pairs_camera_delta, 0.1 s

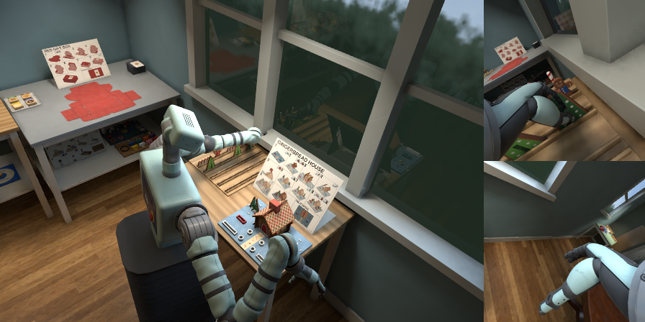R 208 411 1120, -5 77 64, 93 26 -24, 81, tips 13 -10 103, 18 89 104, 3 90 105. L 47 -93 2076, 21 59 78, 66 51 -56, 3, tips 13 -33 105, 18 -49 106, 3 -48 107. Base. Camera 1297, 5 -77 -64

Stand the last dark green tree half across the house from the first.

R: position x=+0 y=+0 z=+0 | L: position x=+0 y=-2 z=-3 grip=-3 thumb thumb_x=-1 thumb_y=-7 thumb_z=-3 index index_x=+0 index_y=+3 index_z=-1 middle middle_x=+0 middle_y=+4 middle_z=-2 | base forward=+0 left=+0 turn_left=+0.0
